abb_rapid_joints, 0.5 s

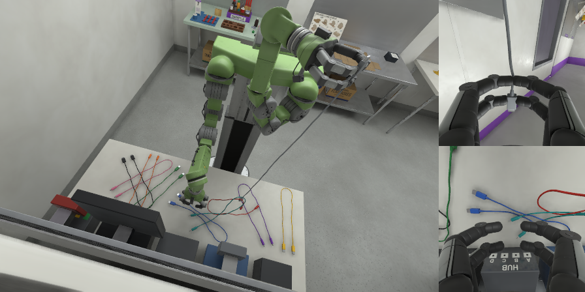R joints -4 -1 74 41 124 143 39, 556 -162 129, 5 0 -100, 0 100 0, 26, tips 18 -21 131, 18 21 131, -18 21 131, -18 -21 131. L joints -48 80 57 38 51 108 61, 471 144 901, 69 73 3, -73 69 0, 0, tips 19 7 130, 18 -5 130, -18 -13 130, -18 14 130. Torso joints 742. Base. Camera 897 -90 1124, -59 -2 -81, -23 96 14
T_ROB_R: MoveAbsJ [-4.5,-1.5,73.9,41.0,123.9,142.5,38.8], vmax, fine, tool0;
T_ROB_R: g_MoveTo 26.3;
T_ROB_R: Set_thumb [18.4,-21.4,130.9];
T_ROB_R: Set_index [18.4,20.9,130.9];
T_ROB_R: Set_middle [-18.4,20.9,130.9];
T_ROB_R: Set_ring [-18.4,-20.9,130.9];
T_ROB_L: MoveAbsJ [-47.5,79.6,57.3,37.8,51.4,107.7,61.1], vmax, fine, tool0;
T_ROB_L: g_MoveTo 0.0;
T_ROB_L: Set_thumb [18.7,6.8,129.8];
T_ROB_L: Set_index [18.4,-4.5,129.5];
T_ROB_L: Set_middle [-18.4,-13.3,129.7];
T_ROB_L: Set_ring [-18.4,13.8,129.5];
Set_torso [742.3];
Set_base [0.0,0.0,0.0];

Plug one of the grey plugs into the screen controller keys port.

T_ROB_R: g_MoveTo 26.1;
T_ROB_R: Set_thumb [18.4,-21.3,130.9];
T_ROB_R: Set_index [18.4,21.0,131.2];
T_ROB_R: Set_middle [-18.4,21.0,131.2];
T_ROB_R: Set_ring [-18.4,-21.0,131.2];
T_ROB_L: MoveAbsJ [-47.8,75.0,58.7,40.5,49.3,108.9,61.1], vmax, fine, tool0;
T_ROB_L: Set_thumb [18.4,-14.4,110.8];
T_ROB_L: Set_index [18.4,27.1,98.4];
T_ROB_L: Set_middle [-18.4,19.1,101.2];
T_ROB_L: Set_ring [-18.4,-18.9,101.9];
